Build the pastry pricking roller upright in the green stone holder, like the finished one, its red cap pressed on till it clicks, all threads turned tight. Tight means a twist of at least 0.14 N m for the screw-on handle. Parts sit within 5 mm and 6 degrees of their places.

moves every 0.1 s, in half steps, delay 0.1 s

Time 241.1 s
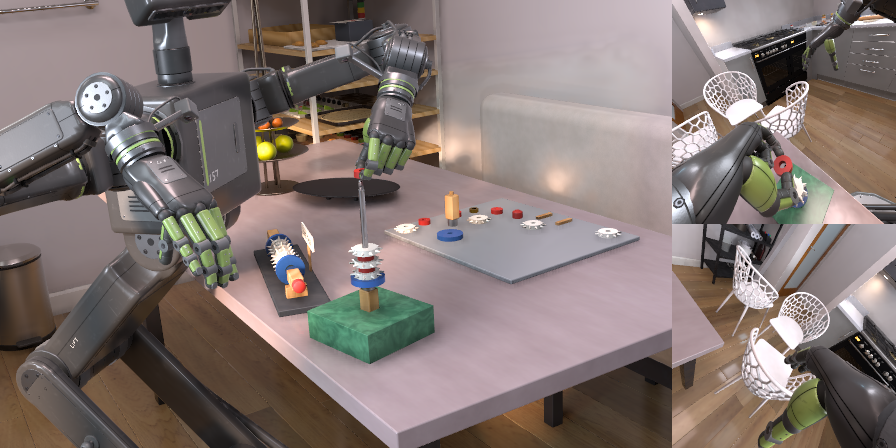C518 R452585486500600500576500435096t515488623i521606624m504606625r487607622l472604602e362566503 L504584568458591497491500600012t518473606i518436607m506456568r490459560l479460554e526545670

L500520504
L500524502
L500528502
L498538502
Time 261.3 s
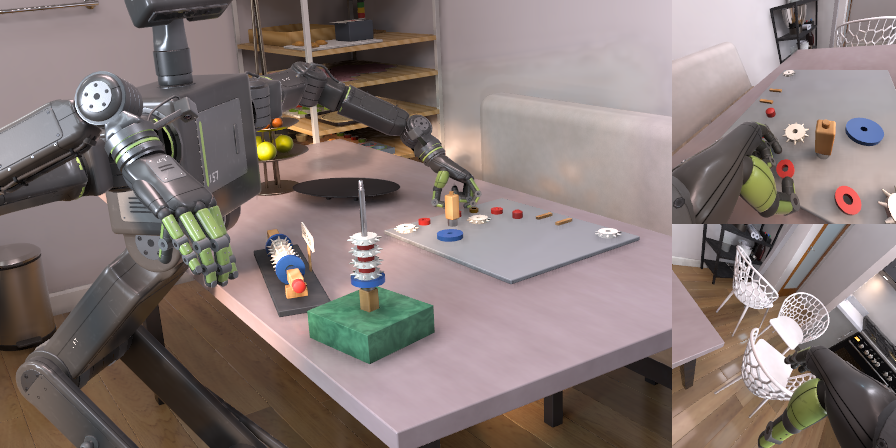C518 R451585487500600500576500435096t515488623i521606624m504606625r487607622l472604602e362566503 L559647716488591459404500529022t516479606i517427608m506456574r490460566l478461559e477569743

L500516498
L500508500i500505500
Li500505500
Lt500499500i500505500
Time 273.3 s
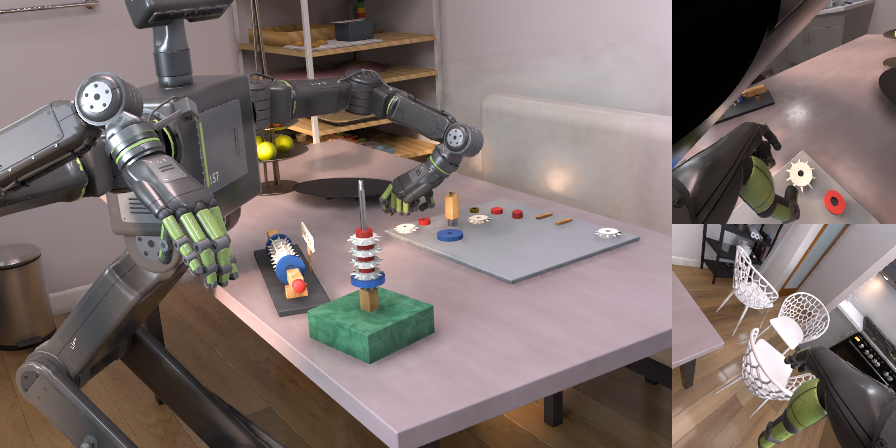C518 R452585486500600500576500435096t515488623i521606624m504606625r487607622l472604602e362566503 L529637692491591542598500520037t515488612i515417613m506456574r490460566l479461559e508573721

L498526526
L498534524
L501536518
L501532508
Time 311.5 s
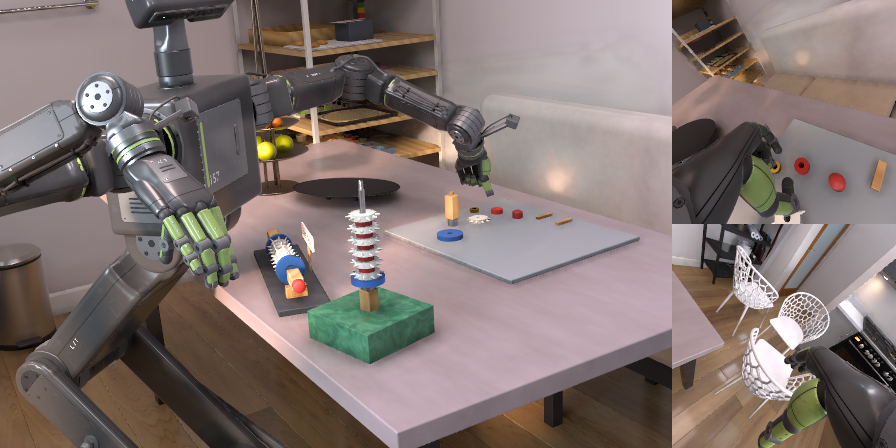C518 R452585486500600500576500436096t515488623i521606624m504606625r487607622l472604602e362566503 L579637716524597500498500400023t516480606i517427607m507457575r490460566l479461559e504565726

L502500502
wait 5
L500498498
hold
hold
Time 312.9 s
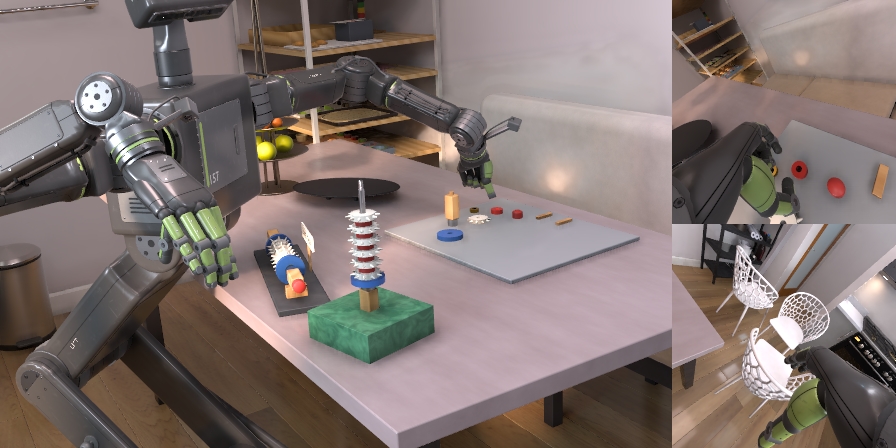C518 R452585486500600500576500435096t515488623i521606624m504606625r487607622l472604602e362566503 L581640717524597500498500400023t516480606i517427607m507457575r490460566l479461559e506566724

L516540499
L512540501
L506532500
L502522500t501495500i501505500
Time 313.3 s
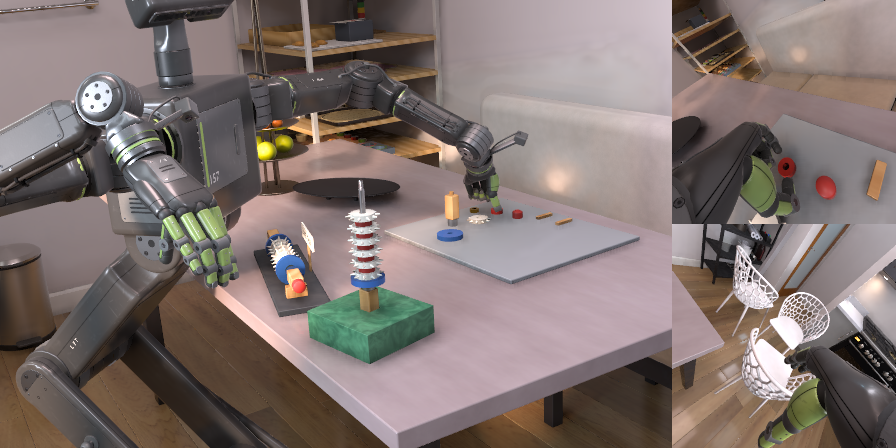C518 R452585486500600500576500435096t515488623i521606624m504606625r487607622l472604602e362566503 L584647717524597500497500400023t516480606i517427607m507457575r490460566l479461559e508569721

L500514500
L500506500i500505500
Lt500498500i500505500
Li500505500
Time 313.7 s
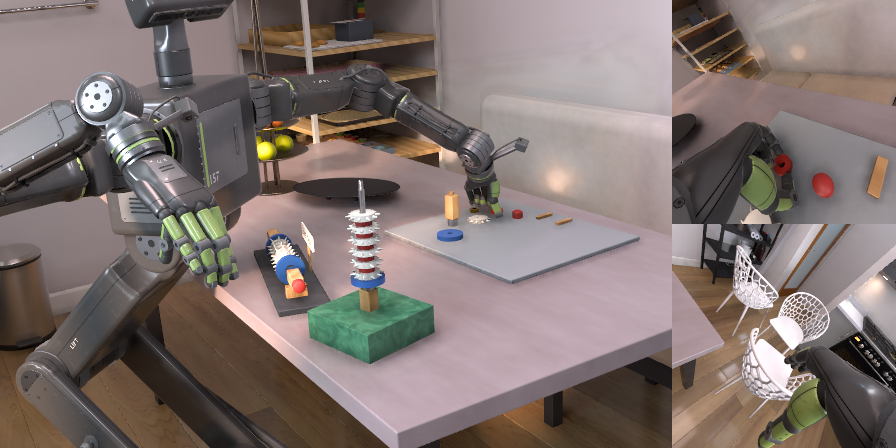C518 R452585486500600500576500435096t515488623i521606624m504606625r487607622l472604602e362566503 L584650717524597500498500400015t517475606i517433607m507457575r490460566l479461559e510570720

Lt500498500i500505500
Lt500501500i500501500
Lt500498499i500502499m500500498r500500499l500500499
Lt500497499m500500497r500500497l500500497
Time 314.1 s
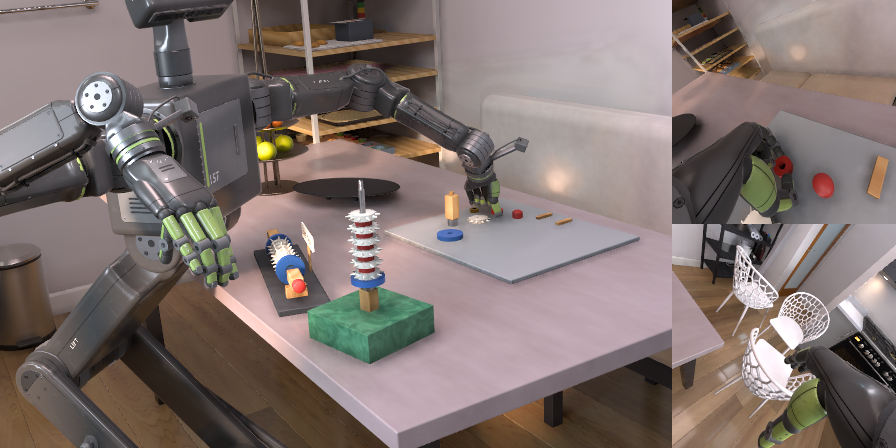C518 R452585486500600500576500435096t515488623i521606624m504606625r487607622l472604602e362566503 L584650717524597500497500400014t517475606i518436608m507457575r490460566l479461559e509570720

Lt501495499i501504499m500500497
Li501505498m500500497r500500497
Lm500500497r500500497l501499498
L500494500t500497499m500500497l501499498
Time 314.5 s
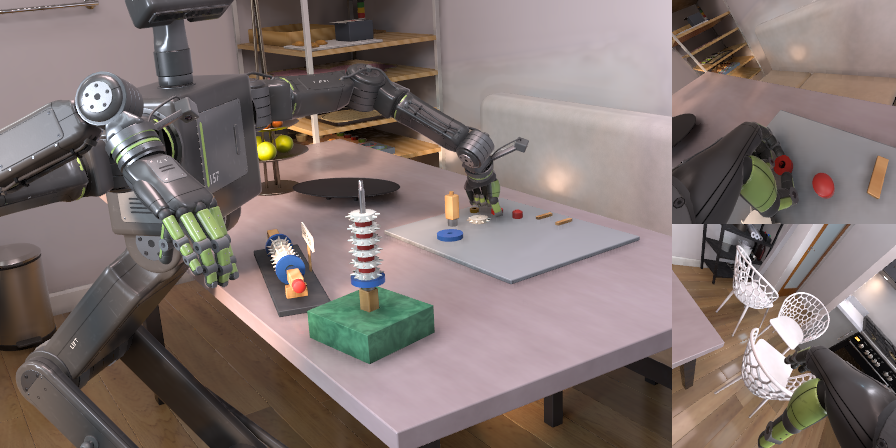C518 R452585486500600500576500435096t515488623i521606624m504606625r487607622l472604602e362566503 L584650717524597500497500400012t518473607i518436608m507457570r490460562l478460556e509570720

L498484498m500500497r500500497l501499498
L495460492m500500497r500499497l500500498
L489438479500504500500
Re500502500 L475432450500522500500m500499498l500499498e474470526
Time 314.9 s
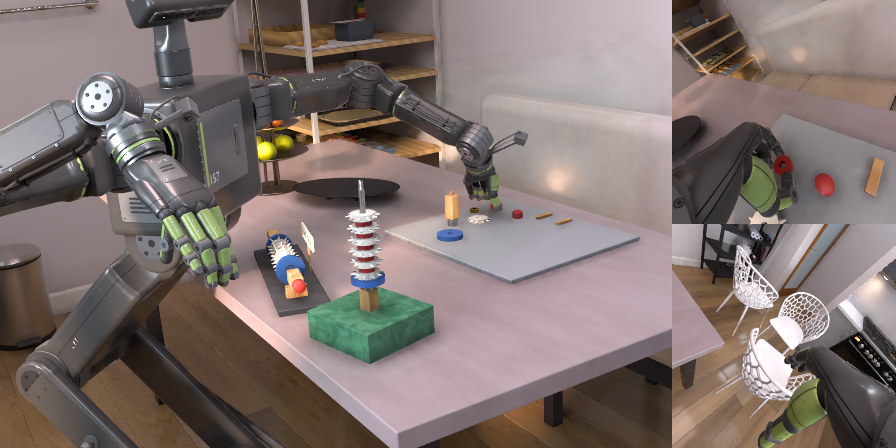C518 R452585486500600500576500435096t515488623i521606624m504606625r487607622l472604602e362566503 L583642715524597499496500400011t518473607i518436608m507457566r490459558l478459553e507568722

L461438423498544500500
L452446407498558500500m500499498r500499499
L450452403500562500500
L450452401500564500500
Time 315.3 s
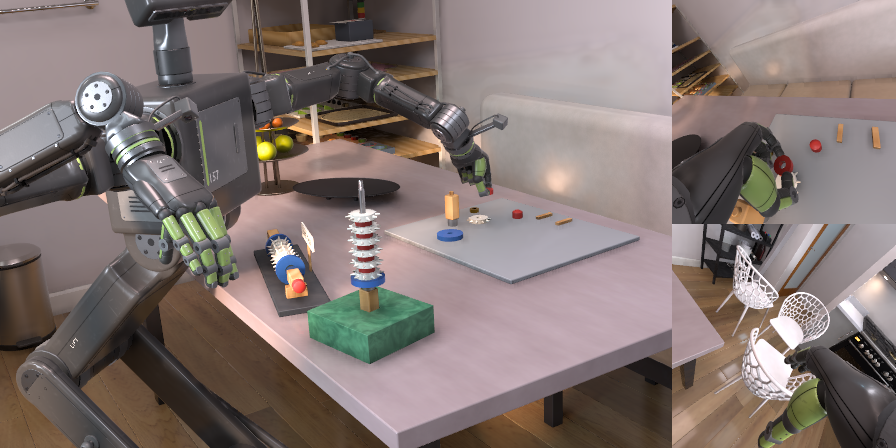C518 R451585486500600500576500435096t515488623i521606624m504606625r487607622l472604602e362566503 L573630696523597490459500409012t518473607i518436608m507455564r490458557l478458552e500564729

L450454401500564502500
L452454401498564502500
L452454401498564502500e485490509
L452454401498564500500e494486502
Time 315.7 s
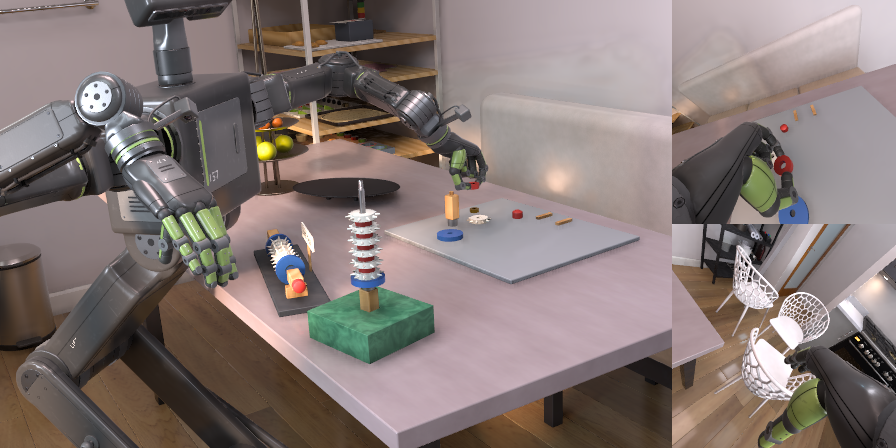C518 R451585486500600500576500435096t515488623i521606624m504606625r487607622l472604602e362566503 L564622677516597482426500433012t518473607i518436608m507455564r490458557l478458552e496564732

L452454399498564500500
L452454399498564500500
L452454401500564502500
L454454401500564502500
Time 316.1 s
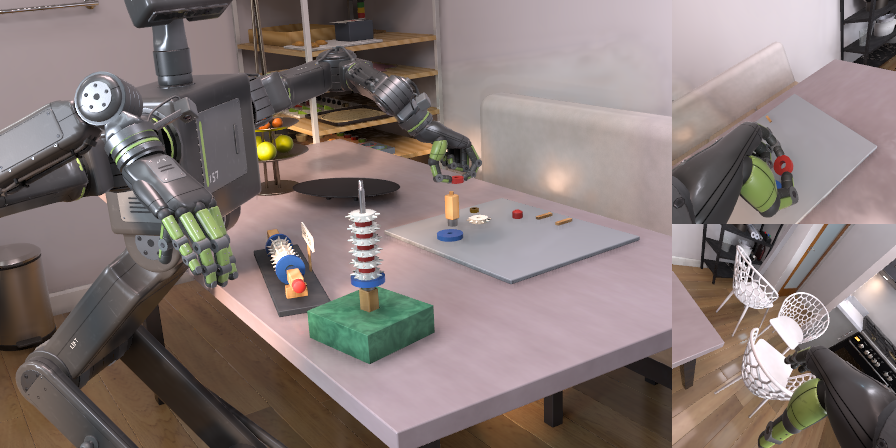C518 R451585486500600500576500435096t515488623i521606624m504606625r487607622l472604602e362567503 L552612655507597477403501474012t518473607i518436608m507455564r490458557l478458552e496561732

L454454401498564502500e523472477
L452454401498564500500e528468470
Re498494502 L452452401498562500500e532466464
L452454399498562502500
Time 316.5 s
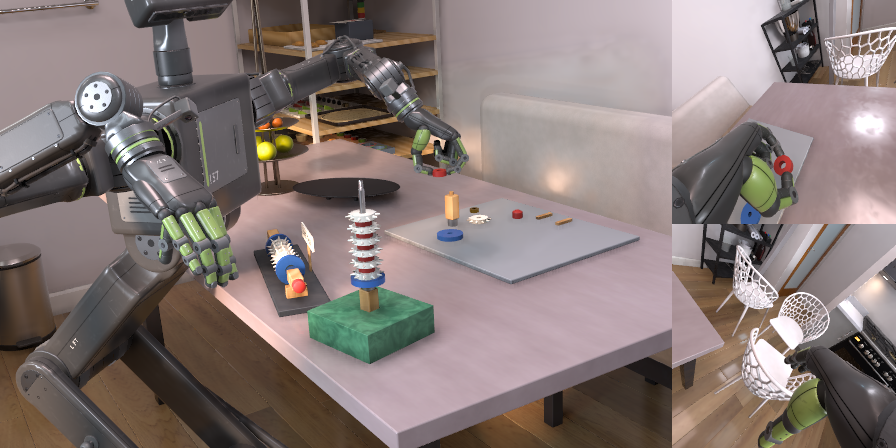C518 R452585486500600500576500436096t515488623i521606624m504606625r487607622l472604602e362566503 L540601631494597477404500527012t518473607i518436608m507455564r490458557l478458552e503554725

L454452399498564502500
L454454399498564500500
L454454399498562500500
L454454399498562502500e543468423
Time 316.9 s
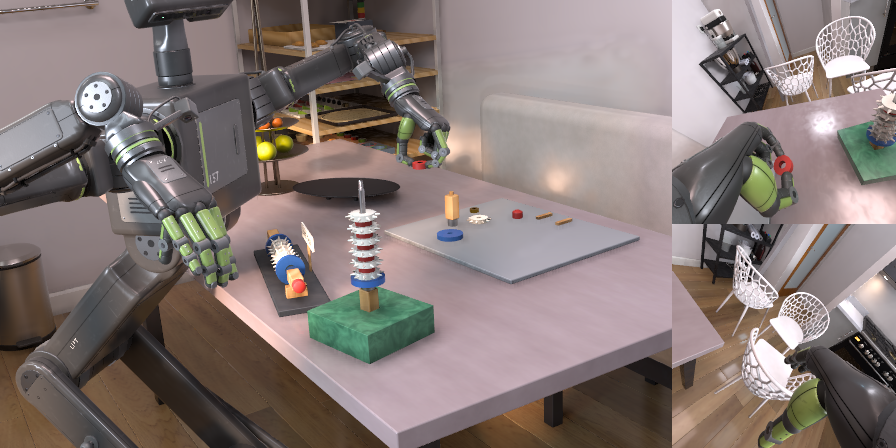C518 R451585486500600500576500435096t515488623i521606624m504606625r487607622l472604602e362566503 L530592612485597482423500563012t518473607i518436608m507455564r490458557l478458552e510548716

L452454399498564502500e542472412
L452458399498564500500e540482404
L450466397498562500500e539494394
L450478399498560500500e535504386
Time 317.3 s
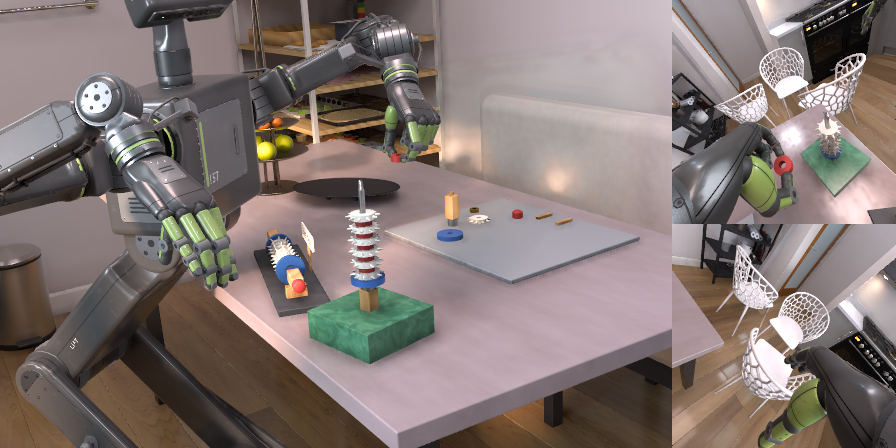C518 R451585486500600500576500435096t515488623i521606624m504606625r487607622l472604602e362566503 L520583590478597491460499592012t518473607i518436608m507455564r490458557l478458552e519543697

L452490405498556500500e529514388
L461500423498536500500e516508409
L472504442
L482504469
